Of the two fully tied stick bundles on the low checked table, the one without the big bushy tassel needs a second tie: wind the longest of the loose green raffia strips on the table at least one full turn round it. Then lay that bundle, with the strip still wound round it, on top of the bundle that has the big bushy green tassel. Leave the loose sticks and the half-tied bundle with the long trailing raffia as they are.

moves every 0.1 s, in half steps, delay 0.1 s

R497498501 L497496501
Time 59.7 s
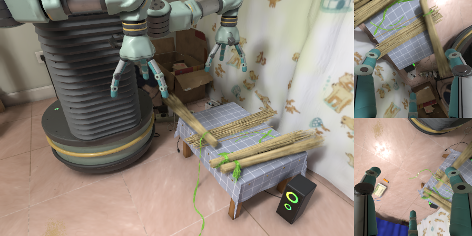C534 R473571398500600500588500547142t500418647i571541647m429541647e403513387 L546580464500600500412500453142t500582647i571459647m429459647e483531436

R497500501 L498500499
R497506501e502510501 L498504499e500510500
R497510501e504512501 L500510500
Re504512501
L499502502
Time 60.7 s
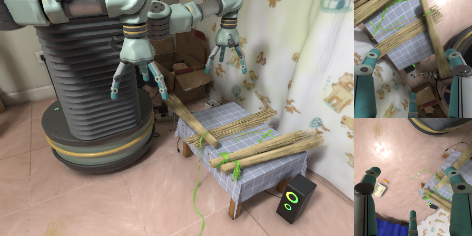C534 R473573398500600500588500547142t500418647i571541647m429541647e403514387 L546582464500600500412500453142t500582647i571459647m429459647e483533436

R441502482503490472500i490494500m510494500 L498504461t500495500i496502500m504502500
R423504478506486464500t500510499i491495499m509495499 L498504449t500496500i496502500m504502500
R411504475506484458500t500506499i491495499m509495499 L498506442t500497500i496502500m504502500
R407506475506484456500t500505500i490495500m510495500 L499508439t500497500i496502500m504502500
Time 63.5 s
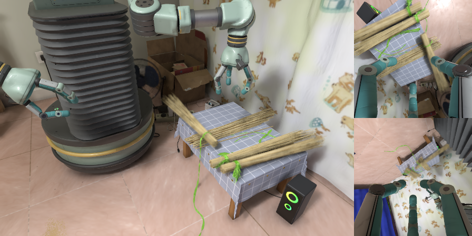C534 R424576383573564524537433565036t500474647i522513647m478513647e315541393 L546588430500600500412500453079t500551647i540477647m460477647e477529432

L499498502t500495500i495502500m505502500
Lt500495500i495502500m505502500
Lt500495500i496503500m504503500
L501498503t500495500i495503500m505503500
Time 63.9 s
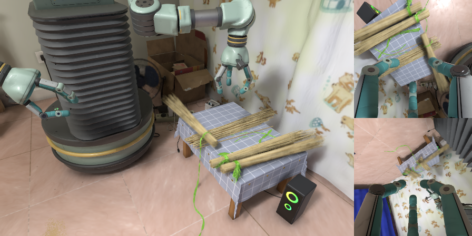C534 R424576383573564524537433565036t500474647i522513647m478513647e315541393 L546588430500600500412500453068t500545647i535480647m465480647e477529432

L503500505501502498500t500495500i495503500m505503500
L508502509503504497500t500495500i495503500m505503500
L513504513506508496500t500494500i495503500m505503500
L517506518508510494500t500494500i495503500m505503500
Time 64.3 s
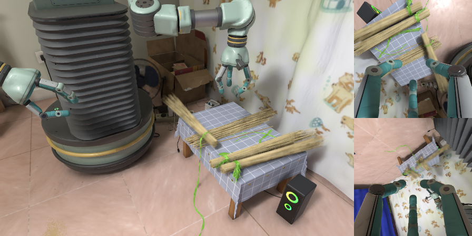C534 R424576383573564524537433565036t500474647i522513647m478513647e315541393 L547589430501600501411501454055t500539647i529483647m471483647e476530432

L520510522511512493500t500494500i495503500m505503500
L525512527511516491500t500494500i495503500m505503500
L528514530514520490500t500494500i495503500m505503500e511540523
L533516534516522489500t500494500i495503500m505503500
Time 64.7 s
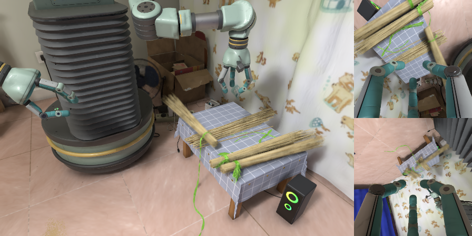C534 R424576383573564524537433565036t500474647i522513647m478513647e315541393 L550590433504600506409506460041t500531647i524486647m476486647e477533433

L536516537521526488500t500494500i495503500m505503500
L539518541523530487500t500494500i495503500m505503500
L542520546527534488500t500494500i495503500m505503500
L541522547532538487500t500494500i495503500m505503500
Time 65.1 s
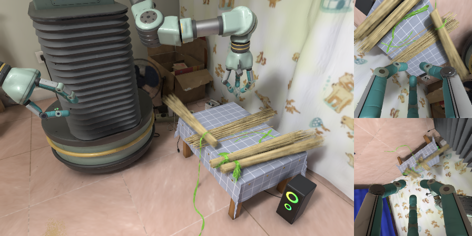C534 R424576383573564524537433565036t500474647i522513647m478513647e315541393 L556593439512598515405516473028t500524647i518489647m482489647e479540438

L542526550534540488500t500494500i495503500m505503500
L542528552538544487500t500494500i495503500m505503500e511566554
L542530552541548491500t500494500i495503500m505503500e511568561
L541532547543550491500t500494500i495503500m505503500e512568565
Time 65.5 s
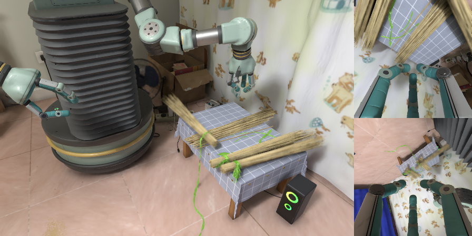C534 R424576383573564524537433565036t500474647i522513647m478513647e315541393 L563597447523593529403524498014t500516647i513493647m487493647e481548444

L537532523535552491500t500494500i495503500m505503500e509560560
L533532477519550487500t500494499i494503499m506503499e506550553
L523528419494546485500t500494499i495503499m505503499e502536539
L508526370473542485500t500498499i497502498m503502498e501524528
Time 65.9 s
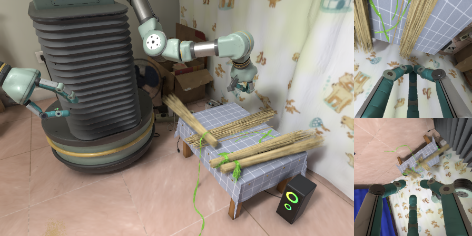C534 R424576383573564524537433565036t500474647i522513647m478513647e315541393 L569602452537584539408527530001t500509647i507496647m493496647e482558454

L489524338458540488500t500496498i494504496m506504496e499520523
L469526323451540494500t500496498e497518520
L446532315448542499500i494503497m506503497e497518520
L425540315447540506500e499518521
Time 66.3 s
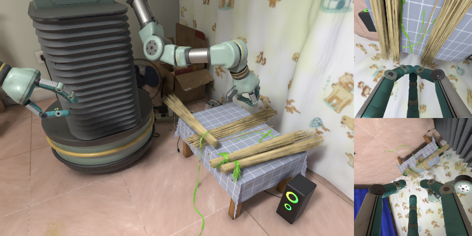C534 R424576383573564524537434565036t500474647i522513647m478513647e315541393 L570606429550586515419539544000t500508647i506497647m494497647e482562458

L407548317443536513500m506503497e502516524
L391560327436530521500e509518528
L379570344435522531500e514518534
L384570379444518530500e519518538
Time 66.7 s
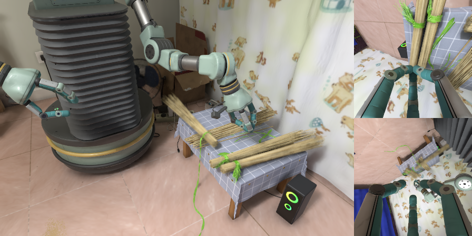C534 R424576383573564524537433565036t500474647i522513647m478513647e315541393 L557614398545587479427549547000t500508647i506496647m494496647e482565461

L420560431470522509500e521516539
L473536487505532472500e524514542
L519510525532544435500e526514542
L544488540551550412500e528512543
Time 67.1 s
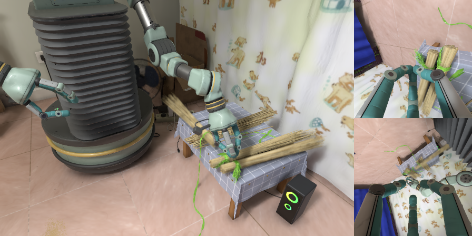C534 R424576383573564524537433565036t500474647i522513647m478513647e315541393 L543624383535583457429554545000t500508647i506496647m494496647e484568467

L544472540556556403500e525512544
L534462530557558399500e525510544
L516458522557560399500e525510546
L496456511555562398500e524510548
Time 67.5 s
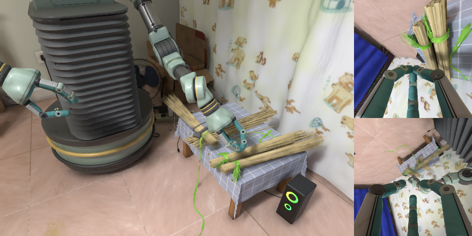C534 R424576383573564524537433565036t500474647i522513647m478513647e315541393 L550622389563569465477560577000t500508647i506496647m494496647e488570475

L473458504553564400500e523510550
L448464499550568401500m505503497e522510554
L421472497546570401500e524508554
L406476485543580403500i495503497e529502552
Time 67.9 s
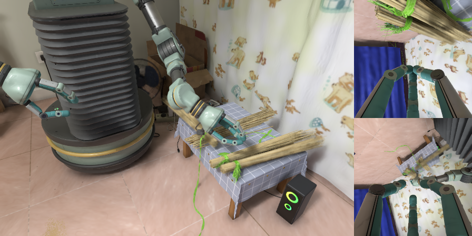C534 R424576383573564524537433565036t500474647i522513647m478513647e315541393 L548614390581540456533530589000t500508647i506496647m494496647e492572483

L417472459539584416500e539490536
L446464435535582434500e545476517
L471458423532576448500e549468499
L486456423530570453500e549464493
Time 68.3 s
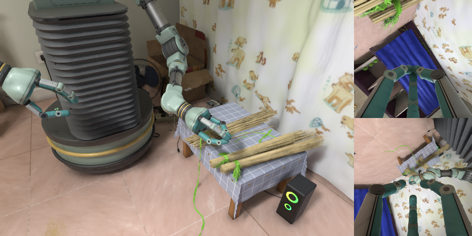C534 R424576383573564524537433565036t500474647i522513647m478513647e315541393 L535610384568516429573485567000t500508647i506497647m494497647e498571490

L488458435532568454500e549462493
L485462444532568454500e549460493
L484468459533566452500e546458494
L483474469534566450500e544458494
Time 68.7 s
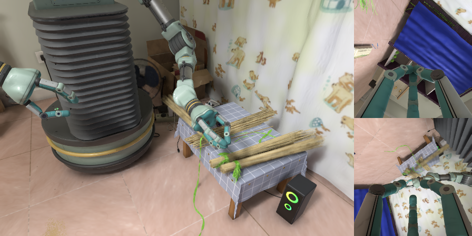C534 R424576383573564524537433565036t500474647i522513647m478513647e315541393 L532604372541516410584456531000t500508647i506497647m494497647e505565489

L485482482534564448500e542460495
L487488496534564448500
L489494507534562450500
L496498520535562451500
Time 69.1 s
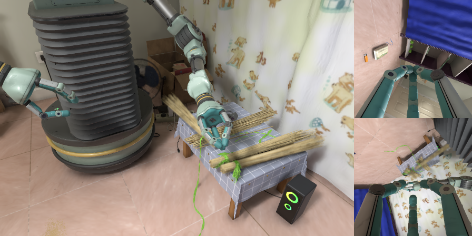C534 R424576383573564524537433565036t500474647i522513647m478513647e315541393 L529601368514526404572431492000t500508647i506497647m494497647e512559489

L500502532535560453500e536460499
L506504540534558455500e534462501
L511506550535556457500e529464501
L517506556535554459500e529464501
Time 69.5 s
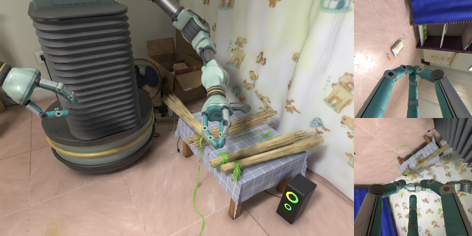C534 R424576383573564524537434565036t500474647i522513647m478513647e315541393 L528602371492543410543420458000t500508647i506497647m494497647e519552489

L525504565536550461500e529462501
L527504570535548465500e527462503
L532502576535546470500e525462502
L533500578535544472500e525464502
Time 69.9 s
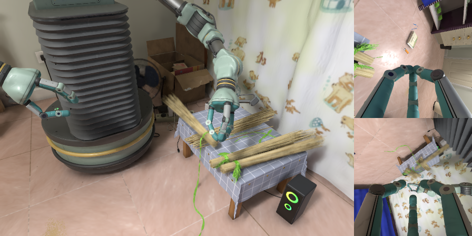C534 R424576383573564524537434565036t500474647i522513647m478513647e315541393 L531604381480562424510425435000t500508647i506497647m494497647e523546490

L537496580534542475500e523466501
L536490582532540479500e520468503
L538486582532538481500e520466503
L538484582531536483500e518468502
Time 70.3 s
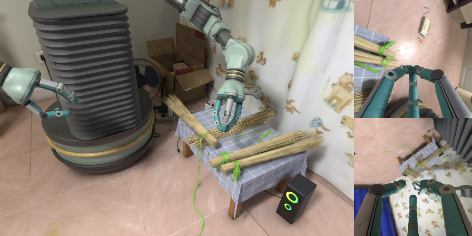C534 R424576383573564524537433565036t500474647i522513647m478513647e315541393 L536605394475578443483438423000t500508647i506497647m494497647e527541492

L537488580530538480500e515472501
L533500572527544471500e509480497
L525516553522552461500i496503497m504503497e501492492
L517530531513556454500e494504485
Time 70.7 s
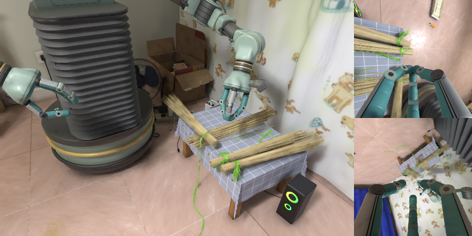C534 R424576383573564524537434565036t500474647i522513647m478513647e315541393 L542604407474589462460454420000t500508647i506497647m494497647e530536493

L511536512508558450500e489512482
L508536501506558451500e487516481
L506532496503558454500e487516483
L505526491503554459500e487516483
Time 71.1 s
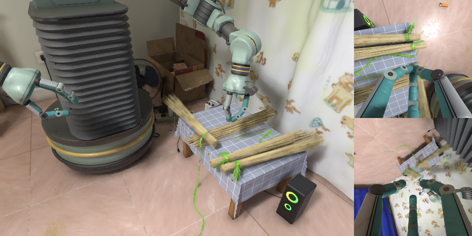C534 R424576383573564524537434565036t500474647i522513647m478513647e315541393 L545609411488596474428474436000t500508647i507497647m493497647e529537492

L504520489502550463500e488514485
L502516488501546465500e488514485
L502514488503542467500e489512488
L502510488501538471500e489512488
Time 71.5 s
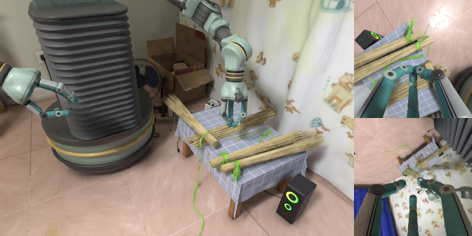C534 R424576383573564524537434565036t500474647i522513647m478513647e315541393 L547614410502597477409493459000t500508647i507497647m493497647e528539490

L501508490502532475500e491510489
L501504492503528480500e492508493
L499502491502524482500e492508491
L498500493501520485500
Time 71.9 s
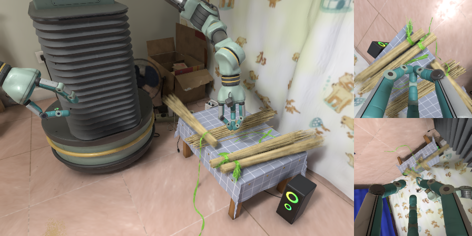C534 R424576383573564524537434565036t500474647i522513647m478513647e315541393 L547616408512597477403507478000t500508647i507497647m493497647e526541489

L498500493501514490500
L499500497500508494500
hold
L500498500501502498500
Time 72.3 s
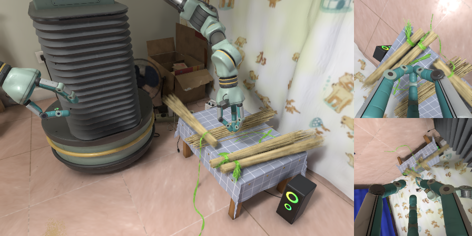C534 R424576383573564524537434565036t500474647i522513647m478513647e315541393 L547616407516596477402514487000t500508647i507497647m493497647e526541488

hold
hold
hold
hold
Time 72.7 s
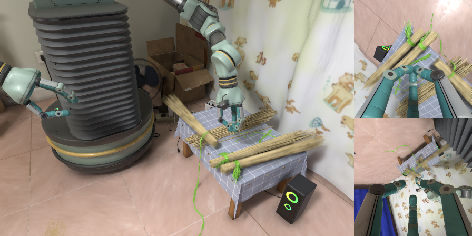C534 R424576383573564524537434565036t500474647i522513647m478513647e315541393 L547616407517596477402514488000t500508647i507497647m493497647e526541488

hold
hold
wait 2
L497514501
L497534503
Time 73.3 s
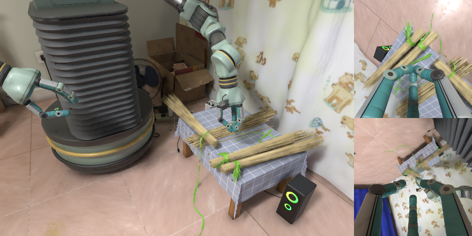C534 R424576383573564524537434565036t500474647i522513647m478513647e315541393 L547616407517596477402514488000t500508647i507497647m493497647e526541488

L494566504498500499500
L496586505m505504497
L494600504
L496602507
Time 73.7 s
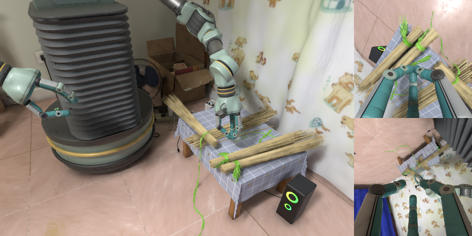C534 R424576383573564524537434565036t500474647i522513647m478513647e315541393 L547627407517596476402514488000t500508647i507497647m493497647e523545486

L494586504
L496566505
L497538501
Li495504497
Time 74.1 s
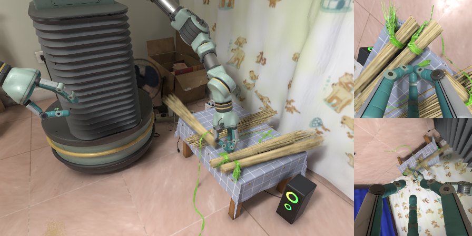C534 R424576383573564524537434565036t500474647i522513647m478513647e315541393 L546640408517596476402514488000t500508647i507497647m493497647e516552482

hold
hold
hold
L499500502
L499504502
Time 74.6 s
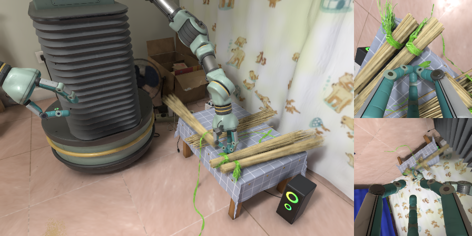C534 R424576383573564524537434565036t500474647i522513647m478513647e315541393 L546642408517596476402515488000t500508647i507497647m493497647e514553481

L499508502
L500510500
L498510499
L500510500
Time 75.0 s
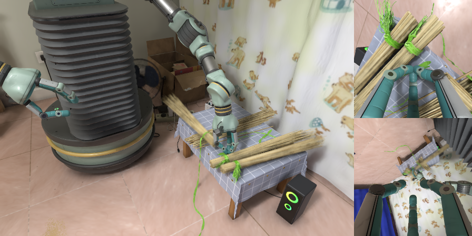C534 R424576383573564524537434565036t500474647i522513647m478513647e315541393 L546643408517596476402515488000t500508647i506497647m493497647e513553480

L499496502t500491495i489507493m512507493
L499496502t500480487i475515479m526515479
Lt500470478i464521463m536521463
Lt500469476i463521461m537521461
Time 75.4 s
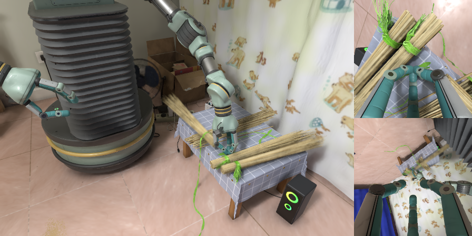C534 R424576383573564524537433565036t500474647i522513647m478513647e315541393 L546644408517596476402515488000t500507646i506497646m494497646e513554479

Lt500470477i464521462m536521462
Li464521462m536521462
hold
L501498503501496503500
L504500506504494506500t500472478i465520464m535520464
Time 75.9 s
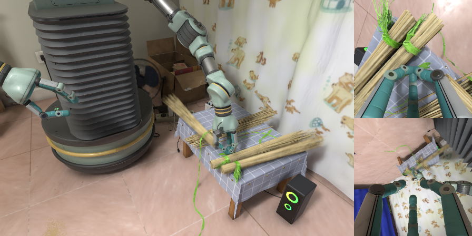C534 R424576383573564524537434565036t500474647i522513647m478513647e315541393 L546644408517596476402515488000t500506645i505497646m495497646e513553479

L504502506504494506500t500478484i470516473m530516473
Lt500480486i473515477m527515477
L501500503501498503500t500471477i464520462m536521462
Li464521462
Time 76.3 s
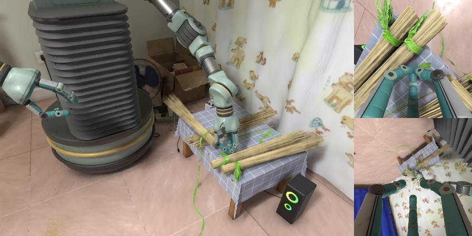C534 R424576383573564524537434565036t500474647i522513647m478513647e315541393 L547644408515596478402512485000t500506645i505497646m495497646e512553477

L499498502t500471478
Li464521462
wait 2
L496498501
L486498497502500501500
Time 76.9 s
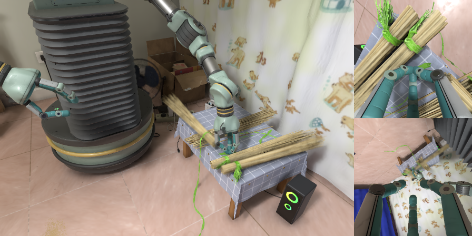C534 R424576383573564524537434565036t500474647i522513647m478513647e315541393 L547644408515597478402512485000t500505645i505497646m495497646e512553477

L477498492505500504500
L470498490506502506500
L468500487506502506500
L468500489506502506500
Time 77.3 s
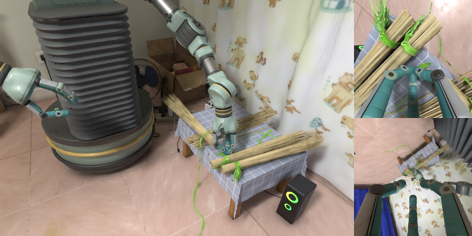C534 R424576383573564524537434565036t500474647i522513647m478513647e315541393 L544644407513597480402511485000t500505645i505497646m495497646e512553475

L466500489507502504500
L466500489506502506500
L470498490
L479498493
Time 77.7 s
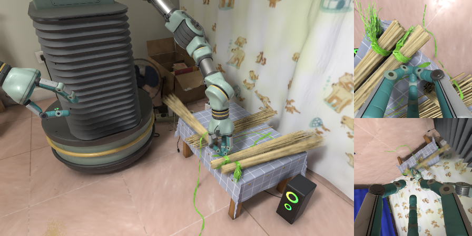C534 R424576383573564524537434565036t500474647i522513647m478513647e315541393 L540644405510598484401508487000t500505645i505497646m495497646e510552472

hold
hold
hold
hold
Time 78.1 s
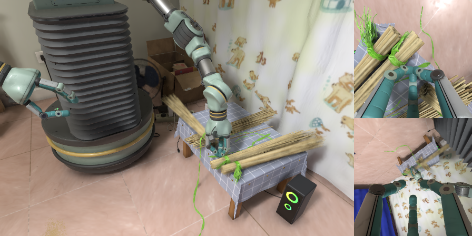C534 R424576383573564524537433565036t500474647i522513647m478513647e315541393 L537644404509598485401507487000t500505645i505497646m495497646e509552471

L498478499t500473480i465520465m535520465
L497456497501500498500t500485489i478513481m522513481
L490438492503502491500t500503498i499501496m501501496
L480436491505504479500t500512502i510494501m490494501
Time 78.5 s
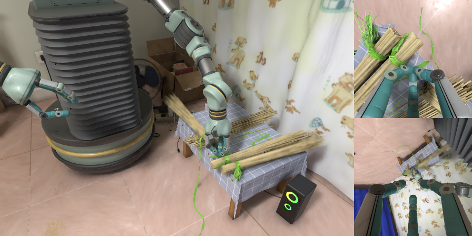C534 R424576383573564524537433565036t500474647i522513647m478513647e315541393 L537642404509598485401507487000t500506645i505497646m495497646e511551472

L467452487508506469500e517474493
L461468485509506461500t500508502e503476473
L457482483510506457500i504497501m496497501e488478454
L456490485511506455500m498499500e475482443
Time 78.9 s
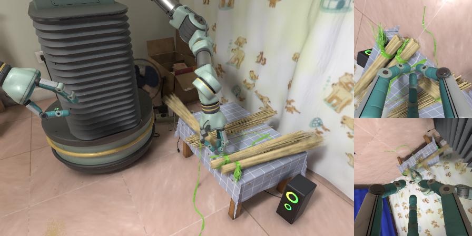C534 R424576383573564524537434565036t500474647i522513647m478513647e315541393 L533634402522597488403521490016t500517647i514492646m486492646e515547473

L459498490508502456500e467486436
L463508496506496458500e458484431
L469520504501488458500e446490427
L475530511497480459500e433500429
